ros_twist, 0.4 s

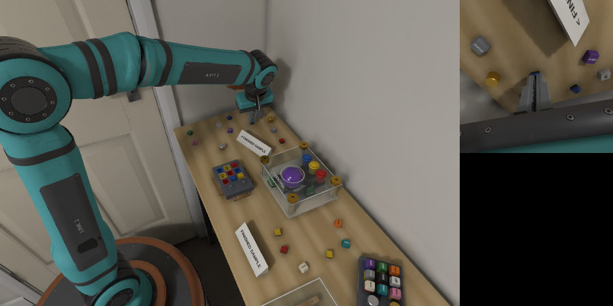R 684 136 24, 9 26 -96, -95 31 0, 3. Camera 213 -483 632, 36 61 -70, 82 -57 -7

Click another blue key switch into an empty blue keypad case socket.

twist: {linear: {x: -0.034, y: -0.028, z: 0.062}, angular: {x: 0.00, y: 0.00, z: 0.00}}
gripper: {position: 0.000}
